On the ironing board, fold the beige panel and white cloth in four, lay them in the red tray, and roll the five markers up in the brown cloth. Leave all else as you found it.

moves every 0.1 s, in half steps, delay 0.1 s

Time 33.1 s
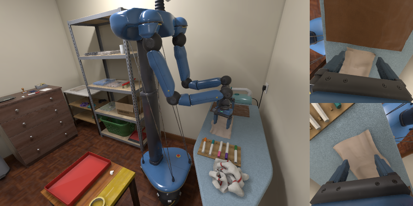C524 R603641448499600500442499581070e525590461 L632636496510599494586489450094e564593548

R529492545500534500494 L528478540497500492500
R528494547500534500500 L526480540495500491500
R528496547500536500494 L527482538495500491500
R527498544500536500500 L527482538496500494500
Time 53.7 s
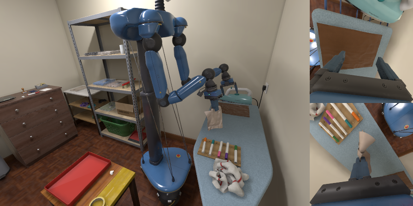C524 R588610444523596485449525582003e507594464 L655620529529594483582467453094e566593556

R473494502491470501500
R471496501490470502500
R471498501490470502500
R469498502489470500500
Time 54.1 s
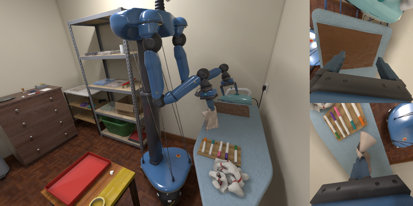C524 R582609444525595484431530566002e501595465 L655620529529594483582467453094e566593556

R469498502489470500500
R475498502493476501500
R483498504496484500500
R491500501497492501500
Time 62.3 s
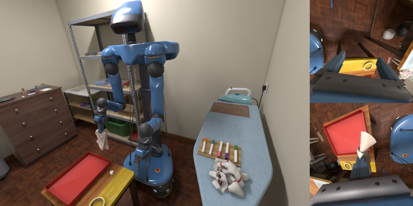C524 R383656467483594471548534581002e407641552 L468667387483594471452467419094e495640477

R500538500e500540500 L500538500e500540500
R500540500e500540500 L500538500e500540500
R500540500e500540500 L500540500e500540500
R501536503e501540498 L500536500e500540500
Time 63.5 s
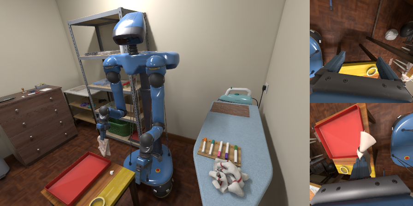C524 R383670467483594471548534581002e406656551 L468681387483594471452467419094e495654476

hold
hold
hold
hold
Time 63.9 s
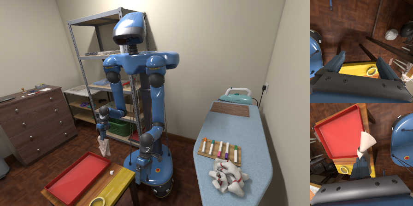C524 R383670467483594471548534581002e406656551 L468681386483594471452467419094e495654476

hold
R499500497
R487500484
R472500468
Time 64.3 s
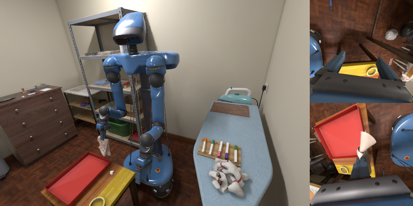C524 R383670467483594471547534581002e406656550 L468681387483594471452467419094e495654476

R459500450497500501500
R449500437
R444500432
R445498431497500503500
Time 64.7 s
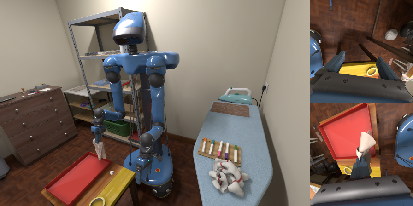C524 R375670457482594470547534581002e404656540 L468681386483594471452467419094e495654476

R445498431497498503500
R446498433
R446498433497500501500
R447500431497500503500
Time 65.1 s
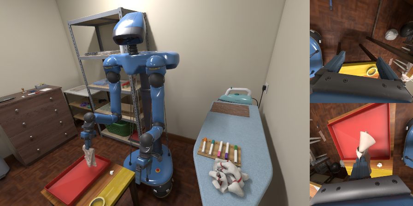C524 R362670441482593469546536581002e398653525 L468681386483594471452467419094e495654476

R449502432
R450506433499498502500
R449510432
R449514430499498502500
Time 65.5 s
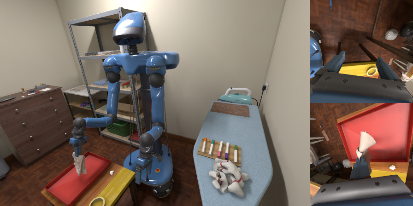C524 R349671424481593468545537581002e389646509 L468681386483594471452467419094e495654476

R449518430
R450522433500498500500
R450526433
R452526434499498502500
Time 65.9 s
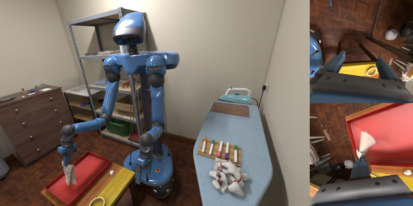C524 R340675411481593468544537582002e384640500 L468681386483594471452467419094e495654476

R464520447
R476514466
R490508483
R498502495
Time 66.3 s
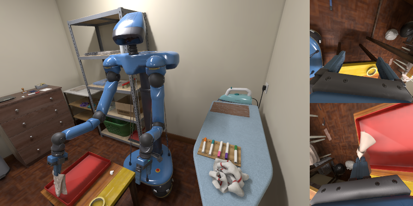C524 R331680399481593468543537583002e378631490 L468681386483594471452467419094e495654476

hold
hold
hold
hold
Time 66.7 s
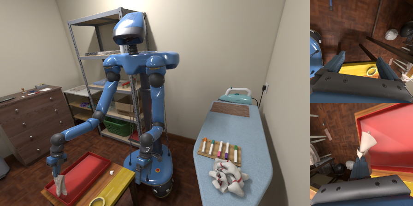C524 R331680399481593468543537582002e377630489 L468681387483594471452467419094e495654476

hold
R498508495
R495518491497500501500
R496526494495500502500
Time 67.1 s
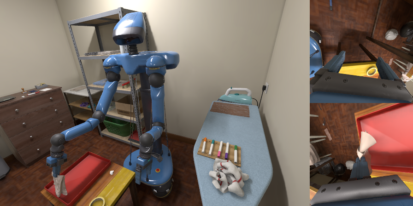C524 R331681398481593468543537582002e377630489 L468681386483594471452467419094e495654476

R500532500495500502500
R508532512494500504500
R513530525494500504500
R515528530494500504500
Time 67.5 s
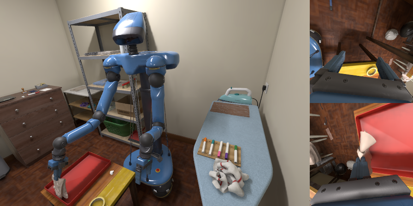C524 R331687398479591464542541581002e378632491 L468681386483594471452467419094e495654476

R514528528491500505500
R515530526491500505500
R513530525491500505500
R513530525491500505500
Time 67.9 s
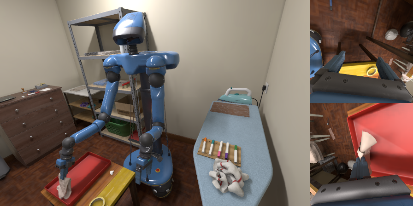C524 R334694405476588459540547578002e383640500 L468681386483594471452467419094e495654476

R513532525491500505500
R513530525491500505500
R513530525491500505500
R514530523491500505500
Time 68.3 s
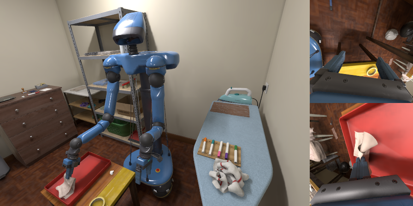C524 R337701410473584454538554575002e388646509 L468681386483594471452467419094e495654476

R514530523491500505500
R513532525491500505500
R513530525491500505500
R514530523494500504500
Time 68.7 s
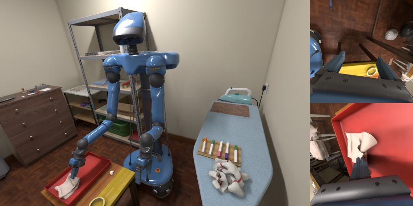C524 R340708415470580448536560572002e392650517 L468681386483594471452467419094e495654476

R512530523494500504500
R509524519
R507514514497500501500
R503506508
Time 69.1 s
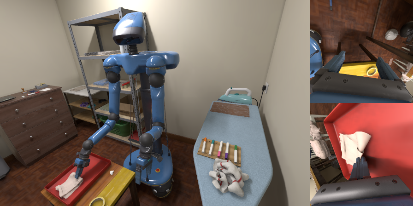C524 R342714420468577445534564569002e395652523 L468681386483594471452467419094e495654476

hold
R500500500
hold
R500500500500500500510
R503498503500502500509
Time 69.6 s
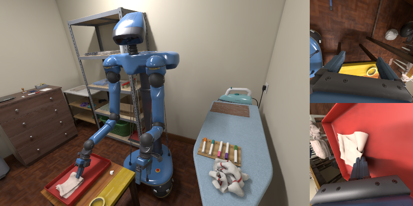C524 R343715421468577445534564569002e395653524 L468681386483594471452467419094e495654476

R506494507499502502528
R511486516500500500500
R514476523501500498537
R515462530506500496500
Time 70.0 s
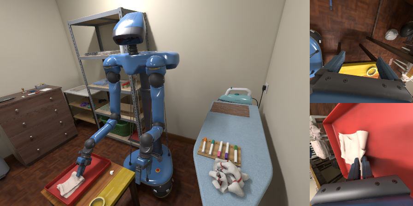C524 R344713424467577445535564569011e396653527 L468681386483594471452467419094e495654476

R515450535511500494529
R515444535512500492500
R515444537512502492500
R513444536512502492500
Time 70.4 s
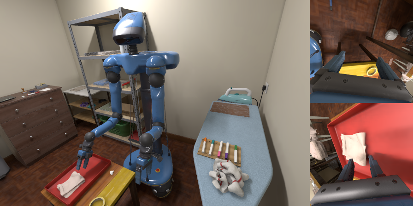C524 R348702431471582451538557573044e399655532 L468681386483594471452467419094e495654476

R512444538512502492500
R512444538512502492500
R511446540512502492500
R509446539510504491500
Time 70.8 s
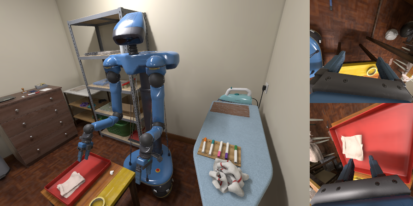C524 R351690440475588459542548577044e400655534 L468681386483594471452467419094e495654476

R508446538510504491500
R507444540513502490500
R507446540513502490500
R504458530509502493500
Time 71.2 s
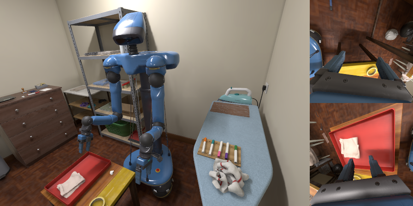C524 R353678448480592467546539580044e399655534 L468681386483594471452467419094e495654476

R502472520506502496500
R500486511
hold
hold
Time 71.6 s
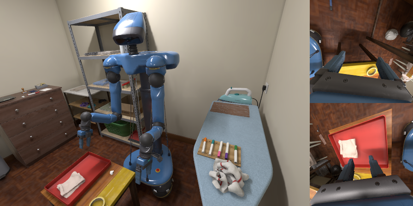C524 R353673452482594470548535580044e398654532 L468681386483594471452467419094e495654476

hold
R500496500 L500498500
R500490500e499490497 L500490500e500492500
R500480500e499480497 L500480500e500480500
R500472500e500470500 L500472500e500470500
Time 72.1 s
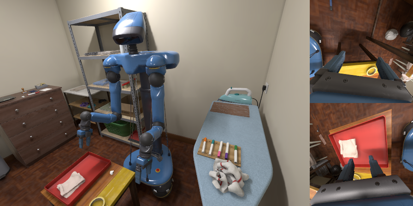C524 R353671452482594470548535580044e398654532 L468680386483594471452467419094e495654476

R502464501e500464500 L500464500e499464502
R502456501e499460497 L502456501e500460500
R500450500e496458494 L502448501e499458497
R500452500e498458495 L500450500e499458497
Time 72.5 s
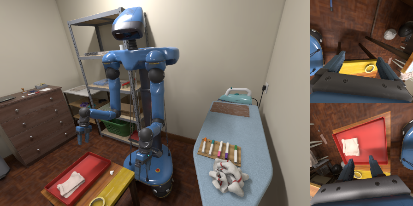C524 R353661452482594470548535580044e397644531 L468669386483594471452467419094e495644476

R500456500e499458497 L500458500e500458500
R499460502e500458500 L499462502e500460500
R499460502e498460499 L499460502e500460500
R500458500e499460497 L500458500e500460500
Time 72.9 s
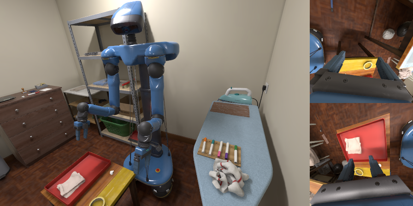C524 R353652452482594470548535580044e397637531 L468661387483594472452467419094e495637476

R500460500e499460497 L500460500e500460500
R500464500e500460500 L500462500e500460500
R502462501e500460500 L500460500e500460500
R502460501e500460500 L500460500e500460500
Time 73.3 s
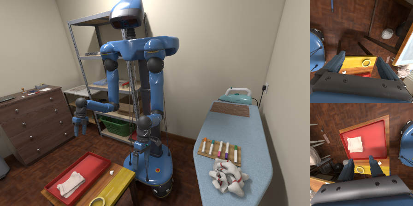C524 R353644452482594470548535580044e397628531 L468653387483594471452467419094e495628475

R500458500e499460497 L500458500e500460500
R500460500e499460497 L500460500e500460500
R500462500e500460500 L500462500e500460500
R499462502e500460500 L500462500e499460502
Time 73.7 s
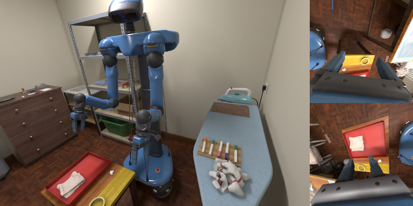C524 R353635452482594470548535580044e397619531 L468644386483594471452467419094e495620475

R499460502e498460499 L500460500e500460500
R500460500e499460497 L500460500e500460500
R500460500e499460497 L500460500e500460500
R500460500e499460497 L502460501e500460500
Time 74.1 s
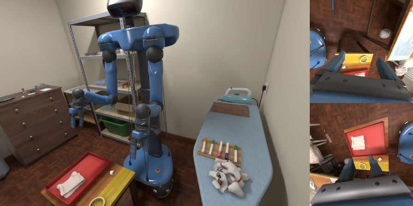C524 R353625452482594470548535580044e397608531 L468634386483594471452467419094e495609475

R502460501e500460500 L502460501e500460500
R502460501e500460500 L500460500e499460502
R500462500e500460500 L499462502e499460502
R500464500e500460500 L499464502e501460503
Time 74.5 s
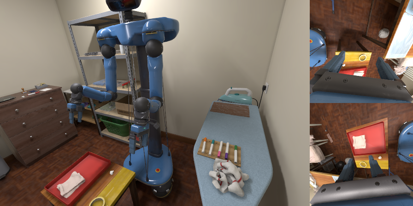C524 R353616452482594470548535580044e397600531 L468625387483594471452467419094e495600476

R500468500e501460503 L500468500e501460503
R500478500e501468503 L500478500e501468503
R500488500e500484500 L500488500e501484503
hold
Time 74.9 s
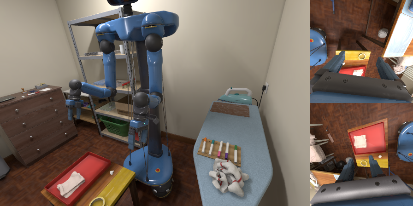C524 R353611452482594470548535580044e398594532 L468620387483594472452467419094e495594476

hold
hold
B500501503
B501502509
B502503516
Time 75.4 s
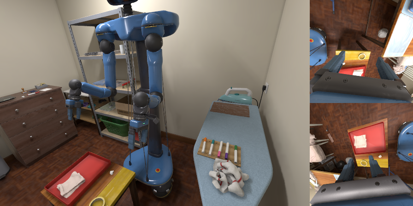C524 R353611452482594470548535581044e398593532 L468620386483594471453467418094e495593476

B503504522
B504506529
B505507535
B506509541
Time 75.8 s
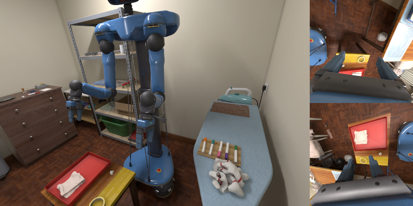C524 R362611441485594469541535584044e400593523 L481620385485594470459467415094e502593477

B506510547
B507511553
B507511558
B508512562
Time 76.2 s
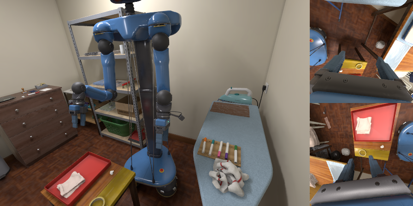C524 R377611425489594467530535589044e404593512 L503620385489594468471467410094e510593478

B508514566
B509515570
B509515574
B510515577
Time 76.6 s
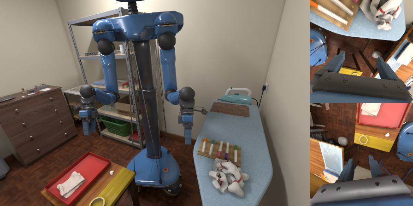C524 R404611404496594466512535593044e413593495 L536620390496594467489467406094e525593483

B510516580
B510517581
B510517582
B510517583
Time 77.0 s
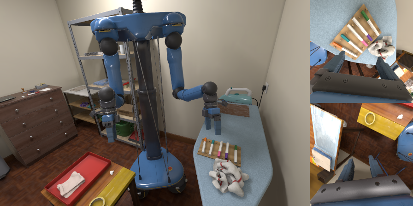C524 R448611385505594466486535593045e434593473 L578620407505594467515467407094e544593495

B510517583
R499498502500500500500 B510517582
B510517582
B510517581
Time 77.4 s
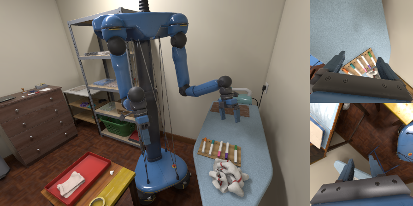C524 R491611379514594468463534586045e455593460 L611620434513594470538467414094e556593510

B510516578
B510516575
B509515573
B508514570
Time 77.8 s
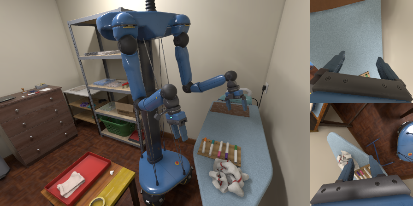C524 R527611382520594472446534576044e472593455 L634620461519594473556467424094e562593522

B508513566
B508513561
B507511555
B506510550
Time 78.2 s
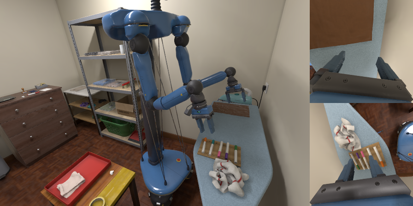C524 R561611393525594476431535564044e492593453 L649620492524594477570467437094e567593536

B506509545
B506508540
B505506533
B503505526
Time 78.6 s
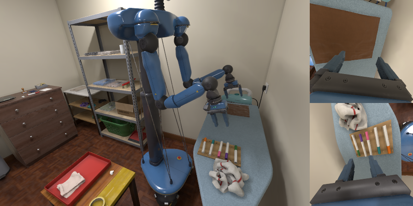C524 R582611404528594480423535553044e506593453 L655620514527594481578467447094e568593547

R498500499 B502504520
B502503514
B501502507
hold
